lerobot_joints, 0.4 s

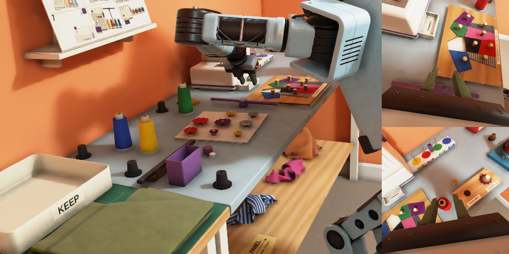R joints 108 68 -71 122 -121 75 55, 559 -327 178, 65 0 -76, 0 -100 0, 36. L joints 133 46 -117 113 -87 34 -2, 520 110 87, 25 -54 -80, -91 -41 -1, 36. Torso joints 376. Base. Camera -744 1214 551, 78 -52 -35, -58 -81 -10
{"right_j1.pos": 108.0, "right_j2.pos": 68.3, "right_j3.pos": -71.1, "right_j4.pos": 121.9, "right_j5.pos": -121.3, "right_j6.pos": 74.8, "right_j7.pos": 54.9, "right_grip.pos": 33, "left_j1.pos": 133.3, "left_j2.pos": 45.9, "left_j3.pos": -117.1, "left_j4.pos": 113.3, "left_j5.pos": -86.9, "left_j6.pos": 33.9, "left_j7.pos": -1.6, "left_grip.pos": 33, "t1.pos": 375.6, "forward.pos": 0.0, "left.pos": 0.0, "turn_left.pos": 0.0}

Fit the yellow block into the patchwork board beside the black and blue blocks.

{"right_j1.pos": 107.8, "right_j2.pos": 68.3, "right_j3.pos": -71.2, "right_j4.pos": 121.8, "right_j5.pos": -121.5, "right_j6.pos": 74.7, "right_j7.pos": 55.0, "right_grip.pos": 33, "left_j1.pos": 134.1, "left_j2.pos": 48.5, "left_j3.pos": -118.0, "left_j4.pos": 118.3, "left_j5.pos": -117.4, "left_j6.pos": 40.3, "left_j7.pos": 46.6, "left_grip.pos": 33, "t1.pos": 376.8, "forward.pos": 0.0, "left.pos": -0.1, "turn_left.pos": 0.0}
